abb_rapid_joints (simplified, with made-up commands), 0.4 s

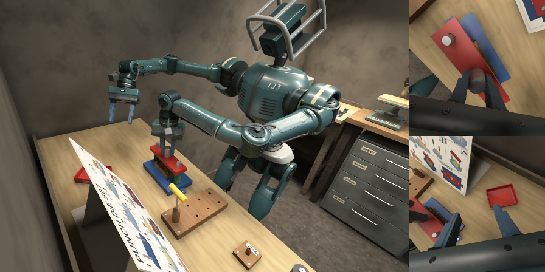R joints 90 59 -84 89 -76 59 -23, 579 -256 212, 41 48 -78, 76 -65 0, 58. L joints 78 -7 -75 66 -107 99 113, 468 -102 122, 0 -1 -100, 68 -73 1, 26. Torso joints 427. Base. Camera 832 463 594, -60 -62 -50, -76 64 11
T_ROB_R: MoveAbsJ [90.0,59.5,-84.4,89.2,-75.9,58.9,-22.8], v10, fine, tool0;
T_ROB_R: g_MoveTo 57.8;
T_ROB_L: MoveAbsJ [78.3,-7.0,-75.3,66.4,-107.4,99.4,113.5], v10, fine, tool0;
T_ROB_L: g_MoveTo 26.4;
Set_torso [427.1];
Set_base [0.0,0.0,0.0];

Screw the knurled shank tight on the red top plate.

T_ROB_R: MoveAbsJ [90.0,59.5,-84.4,89.1,-75.8,58.9,-22.8], v10, fine, tool0;
T_ROB_L: MoveAbsJ [80.9,-6.4,-79.2,66.4,-103.4,96.7,62.5], v40, fine, tool0;
T_ROB_L: g_MoveTo 0.2;
